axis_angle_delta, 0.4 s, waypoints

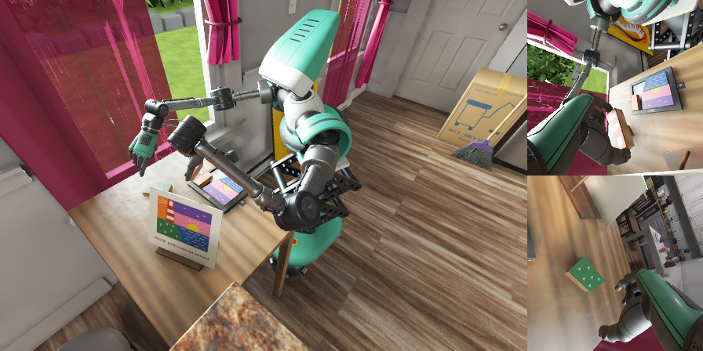R 709 43 888, 31 -12 -94, 33 94 -2, 47, tips 15 4 125, 15 89 126, 7 44 74, -10 40 66, -21 39 59. L 521 260 1042, 34 -11 -93, 38 92 3, 45, tips 15 -7 125, 15 -91 126, 6 -45 63, -10 -43 56, -22 -42 51. Base. Camera 463 811 1532, -19 -69 -70, -97 24 3

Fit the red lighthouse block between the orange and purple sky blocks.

right position: 0.0 0.0 0.0; thumb: 0.0 0.0 0.0; index: 0.0 0.1 0.0; middle: 0.0 -0.1 -0.1; ring: 0.0 0.0 0.0; little: 0.0 0.0 -0.1
left position: -3.9 -11.9 -8.7; rotation: 0.12 0.30 -0.95 18.3; gripper: 3.0; thumb: 0.1 -1.6 -0.1; index: 0.1 1.7 0.0; middle: 0.0 0.0 0.0; ring: 0.0 0.1 0.0; little: 0.1 0.0 0.0
base: 0.0 0.0 0.0
